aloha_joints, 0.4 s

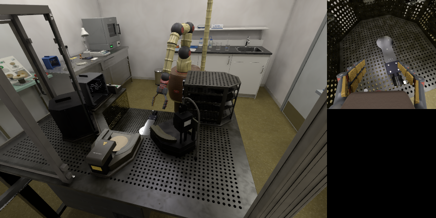R joints 0 -17 93 78 -15 -10 11, 565 11 158, 57 4 -82, 8 -100 0, 104. Torso joints 249. Base. Camera 1482 682 882, -69 -46 -55, -54 84 -4
[0.004, -0.294, 1.630, 1.368, -0.259, -0.180, 0.186, 0.79, 0.249, 0.000, 0.000, 0.000]

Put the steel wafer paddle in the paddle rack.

[0.194, -0.046, 1.482, 1.391, -0.692, -0.364, 0.321, 0.79, 0.249, 0.000, 0.000, 0.000]
